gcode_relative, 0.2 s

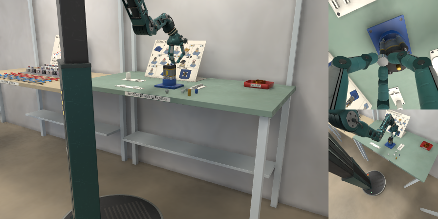R 489 323 1004, -1 0 -100, -96 27 1, 20, tips 0 -19 151, 16 9 151, -14 8 151. Base. Camera -227 -1204 1166, 38 89 -26, 92 -39 0

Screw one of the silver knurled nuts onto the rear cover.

G91 G1 X0.0 Y-0.1 Z-1.3 A0.2 B-0.1 C25.6 S17.9
